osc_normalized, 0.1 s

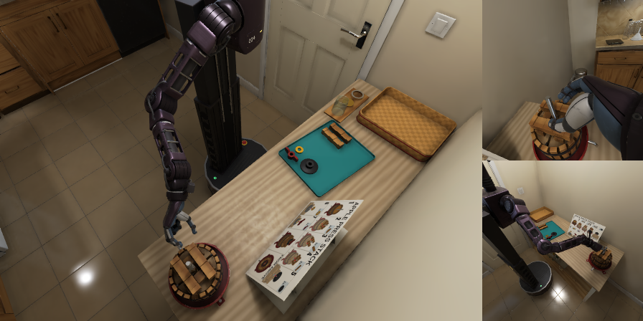R 323 -700 301, 73 -17 -67, -24 -97 -1, 41, tips 13 13 104, 20 66 106, 5 66 105, -8 33 55, -17 33 50. Base. Camera 591 -769 1066, -32 43 -85, 82 57 -2

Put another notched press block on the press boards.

[0.002, 0.006, 0.003, 0.000, 0.000, 0.000, -0.01, 0.000, 0.000, 0.000, 0.000, 0.000, 0.000, 0.000, 0.000, 0.000, 0.000, 0.000, 0.000, 0.000, 0.000, 0.000, 0.018, 0.092, 0.000]
